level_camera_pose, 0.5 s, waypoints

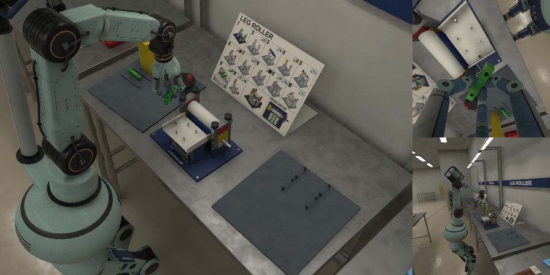R -121 994 1068, 6 100 -1, -92 5 40, 13, tips 0 -18 146, 10 8 143, -10 8 144. Base. Camera 2076, 0 75 66, 100 0 0
R470748517506600499408505540013t500500500i500500500m500500500 B500500500

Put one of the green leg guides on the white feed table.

R484762497506600493434509575000t500507497i497496498m503495497
